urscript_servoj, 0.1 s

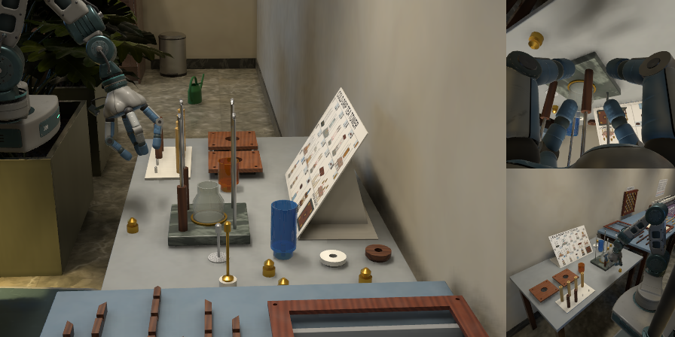R joints 67 -84 8 142 19 11 -12, 463 -162 885, 37 -22 -90, 88 40 26, 56, tips 0 -37 157, 37 0 158, 0 37 158, -38 0 157. Torso joints 581. Base. Camera 797 -1820 1459, -3 94 -35, 100 3 0
servoj([1.1669, -1.4583, 0.1382, 2.4804, 0.3276, 0.1977, -0.2078])
rq_move(167)
set_thumb([0.000, -0.037, 0.157])
set_index([0.037, 0.000, 0.158])
set_middle([0.000, 0.037, 0.158])
set_ring([-0.038, 0.000, 0.157])
set_torso([0.581])
set_base([0.000, 0.000, 0.0000])

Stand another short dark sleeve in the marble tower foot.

servoj([1.1676, -1.6177, 0.1500, 2.4041, 0.3281, 0.3495, -0.1186])
set_thumb([0.000, -0.036, 0.157])
set_index([0.038, 0.000, 0.158])
set_ring([-0.037, 0.000, 0.158])
set_torso([0.579])
